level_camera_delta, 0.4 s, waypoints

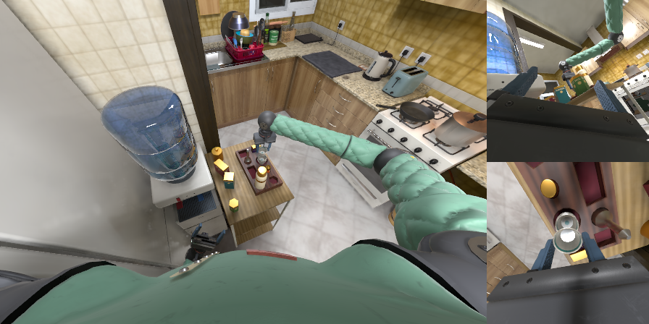R 108 704 592, 0 100 1, -98 0 -19, 52. L -150 815 188, 51 -73 45, 85 52 -12, 110. Base. Head -4 54. Camera 832, 0 81 58, 100 0 0

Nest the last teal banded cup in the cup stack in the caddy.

R502507491499500500490 L500500501500500500500 B500500500 E500499
